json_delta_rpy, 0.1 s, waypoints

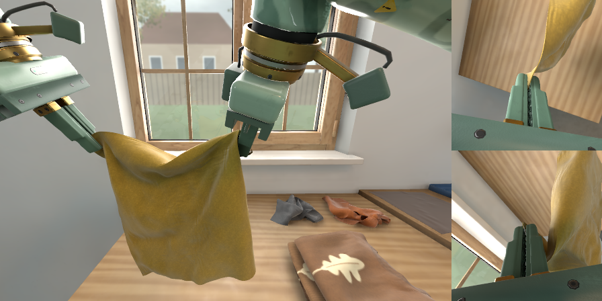R 522 -31 1123, 56 13 -82, -79 37 -48, 2. L 530 223 1127, 38 -30 -88, -92 -4 -39, 2. Base. Head 0 14. Camera 282 0 1178, 97 0 -25, 0 -100 0

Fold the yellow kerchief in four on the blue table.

{"right": {"position": {"x": -0.5, "y": -0.2, "z": 0.4}, "rotation": {"roll": 0.1, "pitch": 0.0, "yaw": 0.0}, "grip": 0.00}, "left": {"position": {"x": -0.7, "y": -0.6, "z": 0.7}, "rotation": {"roll": 0.0, "pitch": -0.1, "yaw": 0.0}, "grip": 0.00}, "base": {"forward": -0.1, "left": -0.1, "turn_left": 0.0}, "head": {"pan": -0.5, "tilt": 0.6}}
